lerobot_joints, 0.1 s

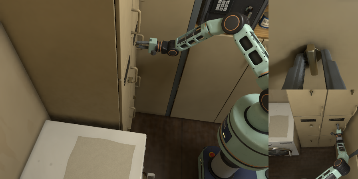R joints 60 64 32 86 -57 -48 -84, 733 -391 1011, 100 0 0, 0 5 100, 22. Torso joints 155. Camera 616 673 1909, 6 -62 -78, -99 -14 3
{"j1.pos": 60.4, "j2.pos": 64.3, "j3.pos": 32.0, "j4.pos": 86.3, "j5.pos": -57.4, "j6.pos": -48.0, "j7.pos": -84.2, "grip.pos": 28, "t1.pos": 155.1}

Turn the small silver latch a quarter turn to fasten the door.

{"j1.pos": 61.5, "j2.pos": 63.4, "j3.pos": 31.7, "j4.pos": 88.6, "j5.pos": -57.4, "j6.pos": -49.1, "j7.pos": -85.1, "grip.pos": 28, "t1.pos": 155.1}
